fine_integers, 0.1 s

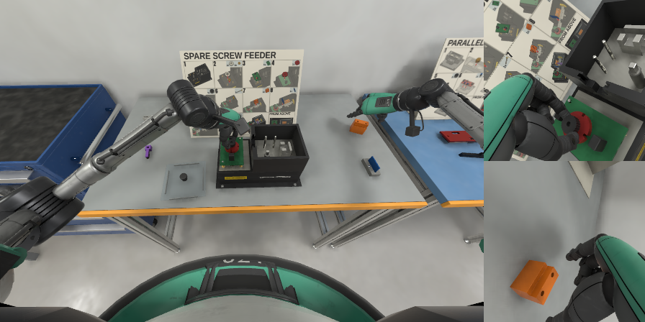R 624 -478 970, 47 -32 -82, 40 91 -12, 63, tips 15 -7 124, 15 100 126, 6 43 74, -10 40 66, -21 39 59. L 443 33 1031, 2 0 -100, -87 48 -1, 9, tips 15 -29 124, 16 -63 126, 6 -44 73, -10 -42 64, -21 -40 58. Base. Head 0 52. Camera 86 0 1414, 60 0 -80, 0 -100 0
62391,-47763,96971,4829,25219,-3126,6347,1522,-683,12425,1507,9986,12558,611,4342,7429,-990,4036,6585,-2103,3919,5930,44259,3252,103115,-15872,26929,-122,892,1540,-2933,12415,1575,-6280,12588,626,-4370,7255,-988,-4163,6446,-2150,-4025,5817,0,0,0,-14,9072

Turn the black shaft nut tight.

62390,-47761,96969,4829,25219,-3126,6345,1538,-686,12424,1512,9934,12557,611,4334,7428,-1000,4030,6536,-2145,3914,5881,44251,3241,103096,-15870,26932,-113,0,1085,-3984,12215,1925,-5232,12287,618,-4372,7223,-991,-4164,6383,-2116,-4028,5782,1,4,1,-15,9070
